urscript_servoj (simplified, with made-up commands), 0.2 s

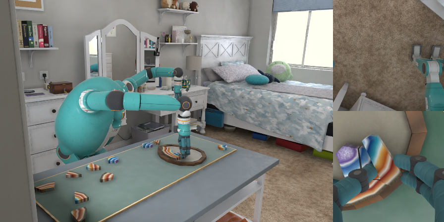R joints 120 73 -89 73 -77 85 -92, 621 -336 59, 2 0 -100, 47 -88 1, 21, tips 0 -21 145, 12 13 146, -12 22 146. L joints 58 106 -16 112 -73 95 -57, 428 406 110, 0 0 -100, 0 -100 0, 126, tips 0 75 145, 12 -74 147, -12 -74 147. Torso joints 344. Base. Camera 844 -1557 575, -24 94 -25, 97 25 2
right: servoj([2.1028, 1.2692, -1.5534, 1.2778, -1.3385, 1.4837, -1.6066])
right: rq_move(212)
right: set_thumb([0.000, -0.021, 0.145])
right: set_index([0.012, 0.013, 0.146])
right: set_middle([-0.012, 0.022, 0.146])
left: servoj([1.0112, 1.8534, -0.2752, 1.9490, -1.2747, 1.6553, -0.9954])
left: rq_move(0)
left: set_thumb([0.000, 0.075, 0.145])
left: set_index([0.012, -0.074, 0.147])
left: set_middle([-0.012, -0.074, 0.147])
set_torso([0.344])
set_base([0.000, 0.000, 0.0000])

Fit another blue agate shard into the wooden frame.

right: servoj([2.0950, 1.2803, -1.5495, 1.2876, -1.3345, 1.4702, -1.6094])
right: rq_move(242)
right: set_thumb([0.000, -0.015, 0.143])
right: set_index([0.012, 0.007, 0.144])
right: set_middle([-0.012, 0.017, 0.145])
set_base([0.000, 0.000, -0.0002])
